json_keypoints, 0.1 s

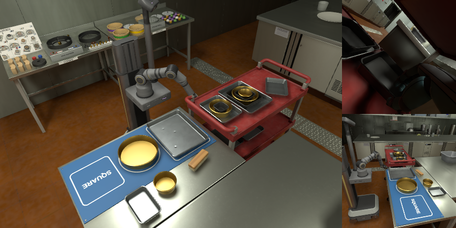R 513 300 638, 34 -1 -94, 94 -1 34, 24, tips 13 21 105, 18 58 106, 4 57 105. Base. Camera 1544 -749 1990, -63 42 -66, 59 81 -5
{"arm": {"points": [472.7, 300.3, 751.0, 492.3, 299.9, 630.6, 533.7, 299.4, 645.4], "thumb": [12.7, 20.9, 104.8], "index": [18.0, 57.7, 105.5], "middle": [3.5, 57.1, 105.0]}, "base": [0.0, 0.0, 0.000]}

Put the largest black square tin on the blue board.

{"arm": {"points": [521.0, 297.1, 730.8, 547.3, 296.9, 611.7, 587.6, 296.5, 628.6], "thumb": [12.4, 20.5, 104.4], "index": [17.9, 57.1, 105.3], "middle": [3.4, 57.0, 104.9]}, "base": [0.0, -0.1, 0.000]}
